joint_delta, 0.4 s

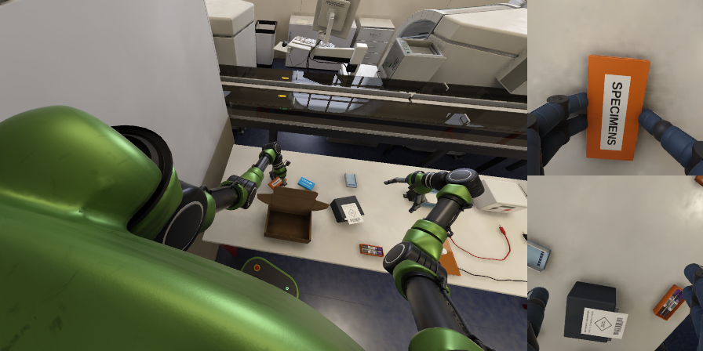R joints 15 36 66 38 -88 111, 696 -316 211, 0 0 -100, -54 -84 0, 126, tips 0 -75 146, 12 74 147, -12 74 147. L joints 8 27 48 35 -95 59, 580 230 17, 0 0 -100, -34 -94 0, 45, tips 0 30 144, 12 -32 146, -12 -32 146. Torso joints 840. Base. Camera 94 34 931, 45 27 -85, 52 -86 0

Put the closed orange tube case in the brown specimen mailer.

R500499502500499500500 L500471615509429550485t500474491i500522494m500522494 B500500500
